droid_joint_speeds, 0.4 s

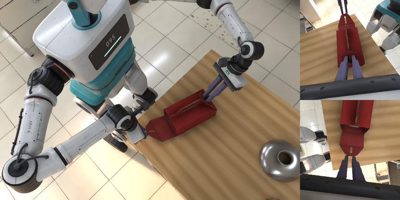R joints 110 53 -116 133 -91 65 16, 351 -162 86, 9 16 -98, 87 -49 0, 14. L joints 80 33 -79 71 -65 88 -82, 497 100 110, -28 -50 -82, -87 49 0, 14. Torso joints 372. Base. Camera 633 -328 1063, -32 28 -91, 82 56 -12

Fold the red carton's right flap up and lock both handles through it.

[-0.09, 0.10, 0.18, 0.04, -0.22, -0.53, 0.08, 0.89, 0.00, 0.00, 0.00, 0.00, 0.00, 0.00, 0.00, 0.89, -0.001, 0.000, 0.000, 0.000]
